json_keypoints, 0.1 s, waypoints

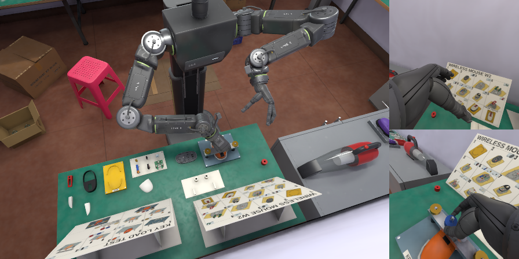R 460 -24 93, -14 35 -93, 96 29 -3, 15, tips 14 18 104, 13 55 106, 5 37 56, -8 35 50, -18 34 45. L 502 36 370, 42 -62 -66, -85 -53 -5, 81, tips 13 10 103, 18 -89 104, 3 -89 105, -11 -90 102, -24 -88 86. Base. Camera 823 -335 1028, -46 19 -87, 37 93 0
{"right": {"points": [476.2, -66.3, 204.6, 443.2, -29.4, 93.8, 476.7, -19.4, 92.7], "thumb": [13.5, 18.5, 104.3], "index": [12.9, 54.8, 105.7], "middle": [5.1, 37.3, 56.0], "ring": [-8.0, 34.8, 49.8], "little": [-17.9, 34.0, 45.4]}, "left": {"points": [451.1, 110.3, 449.7, 459.3, 9.2, 368.1, 544.5, 62.6, 372.7], "thumb": [12.6, 10.3, 103.3], "index": [17.7, -89.0, 104.3], "middle": [3.3, -89.5, 105.3], "ring": [-10.5, -90.1, 102.1], "little": [-23.6, -87.9, 85.7]}, "base": [0.0, 0.0, 0.000]}

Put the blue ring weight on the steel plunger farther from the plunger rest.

{"right": {"points": [476.7, -66.1, 204.7, 441.9, -29.8, 94.0, 479.1, -18.8, 92.8], "thumb": [13.6, 16.5, 104.4], "index": [12.9, 58.3, 105.8], "middle": [5.0, 37.4, 55.8], "ring": [-8.4, 35.2, 48.5], "little": [-17.5, 34.1, 45.0]}, "left": {"points": [451.3, 109.6, 449.7, 459.5, 8.6, 368.1, 544.7, 61.9, 372.7]}, "base": [-0.2, -0.2, -0.001]}
